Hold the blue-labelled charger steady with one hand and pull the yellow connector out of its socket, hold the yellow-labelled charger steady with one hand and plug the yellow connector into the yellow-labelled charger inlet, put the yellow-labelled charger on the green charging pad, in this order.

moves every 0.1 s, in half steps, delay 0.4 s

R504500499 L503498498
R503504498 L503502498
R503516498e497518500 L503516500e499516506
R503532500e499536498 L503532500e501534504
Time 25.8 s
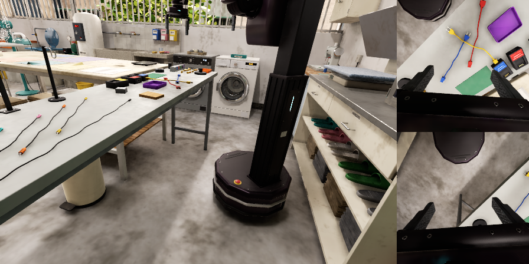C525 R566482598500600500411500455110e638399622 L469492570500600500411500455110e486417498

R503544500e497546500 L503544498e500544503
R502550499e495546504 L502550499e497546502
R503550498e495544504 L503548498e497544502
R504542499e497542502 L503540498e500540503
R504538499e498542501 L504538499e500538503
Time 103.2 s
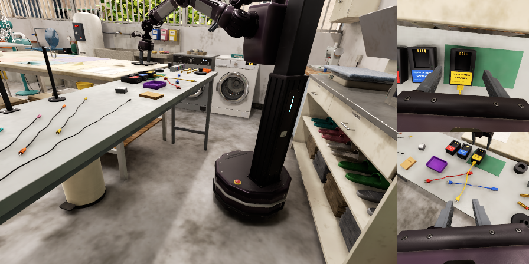C525 R518484594435574481472500596036e638424625 L414536594487599504531500595078e481446541

hold
hold
hold
hold
hold
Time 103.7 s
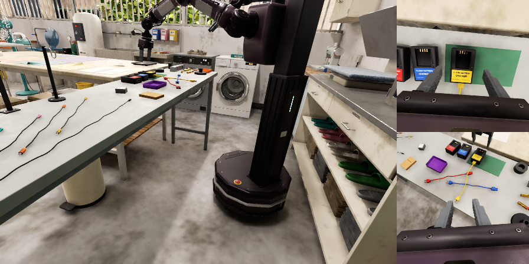C525 R518484594435574481472500596036e638424625 L414535594487599504531500595078e481446541

hold
hold
hold
hold
hold
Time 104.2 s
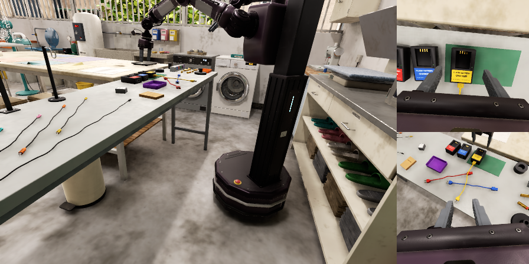C525 R518484594435574481472500596036e638424625 L414535594487599504531500595078e481446541

done
